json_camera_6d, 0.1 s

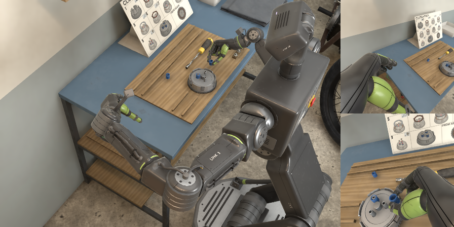R 187 -238 1904, -54 83 18, -66 -54 52, 6, tips 15 32 125, 16 60 126, 7 45 63, -10 43 56, -22 42 51. L -137 -16 1394, 50 18 85, 61 63 -49, 96, tips 15 12 123, 21 -106 124, 4 -106 125, -13 -107 122, -28 -104 102. Base. Camera 1434, 1 -63 -78
{"right": {"position": [0.187, -0.238, 1.904], "rotation": [-0.522, -0.157, -0.838, -0.664, -0.542, 0.515], "gripper": 0.006, "thumb": [0.015, 0.032, 0.125], "index": [0.016, 0.060, 0.126], "middle": [0.007, 0.045, 0.063], "ring": [-0.010, 0.043, 0.056], "little": [-0.022, 0.042, 0.051]}, "left": {"position": [-0.137, -0.016, 1.394], "rotation": [0.620, -0.758, -0.204, 0.606, 0.628, -0.489], "gripper": 0.096, "thumb": [0.015, 0.012, 0.123], "index": [0.021, -0.106, 0.124], "middle": [0.004, -0.106, 0.125], "ring": [-0.013, -0.107, 0.122], "little": [-0.028, -0.104, 0.102]}, "base": [0.000, 0.000, 0.000]}

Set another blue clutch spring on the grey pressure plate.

{"right": {"position": [0.185, -0.227, 1.899], "rotation": [-0.414, -0.183, -0.892, -0.714, -0.542, 0.443], "gripper": 0.000, "thumb": [0.016, 0.040, 0.122], "index": [0.017, 0.051, 0.124], "middle": [0.007, 0.045, 0.063], "ring": [-0.010, 0.043, 0.056], "little": [-0.022, 0.042, 0.051]}, "left": {"position": [-0.137, -0.016, 1.393], "rotation": [0.620, -0.757, -0.205, 0.606, 0.628, -0.489], "gripper": 0.096, "thumb": [0.015, 0.012, 0.123], "index": [0.021, -0.106, 0.124], "middle": [0.004, -0.106, 0.125], "ring": [-0.013, -0.107, 0.122], "little": [-0.028, -0.104, 0.102]}, "base": [0.000, 0.000, 0.000]}
